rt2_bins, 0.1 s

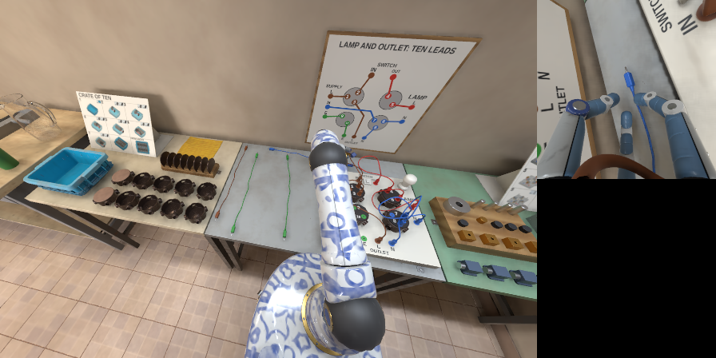R 742 -84 46, 35 -58 -73, -40 62 -68, 24, tips 0 -20 147, 17 10 147, -17 10 147. Base. Head 12 52. Camera 14 166 717, 61 12 -78, 20 -98 0

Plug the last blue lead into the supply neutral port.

0 129 126 127 128 128 123 211 128 128 128 128 128 128 128 128 128 128 128 128 128 128
